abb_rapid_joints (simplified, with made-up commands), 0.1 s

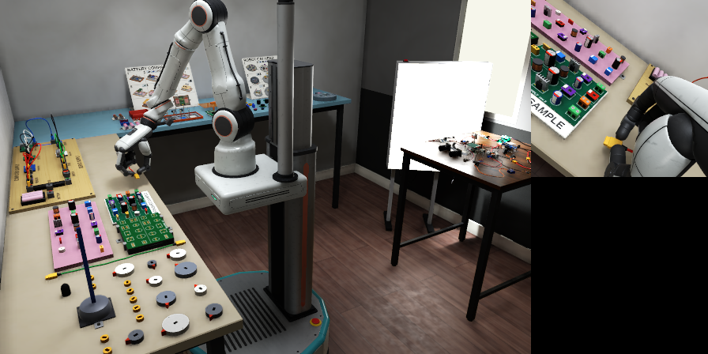R joints 57 6 140 -100 -50 73, 382 -217 897, 4 10 -99, 99 16 6, 2, tips 24 49 155, 26 80 157, 9 64 89, -15 61 79, -31 59 72. Torso joints 529. Base. Camera 612 1348 1516, -41 -82 -39, -89 45 -2
MoveAbsJ [57.4,6.5,139.8,-99.9,-49.6,73.1], v10, fine, tool0;
g_MoveTo 1.6;
Set_thumb [24.3,49.0,154.6];
Set_index [25.8,80.0,156.9];
Set_middle [9.3,63.6,89.2];
Set_ring [-14.6,60.7,79.4];
Set_little [-31.1,59.2,72.0];
Set_torso [528.6];
Set_base [0.0,0.0,0.0];

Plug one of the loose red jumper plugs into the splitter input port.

MoveAbsJ [54.9,9.1,134.9,-103.6,-53.8,73.3], v200, fine, tool0;
g_MoveTo 0.0;
Set_thumb [24.8,55.4,151.8];
Set_index [26.9,73.7,153.8];
Set_middle [9.3,63.0,88.8];
Set_ring [-14.9,61.3,79.0];
Set_little [-30.1,58.6,72.8];
Set_base [0.0,-0.1,0.0];
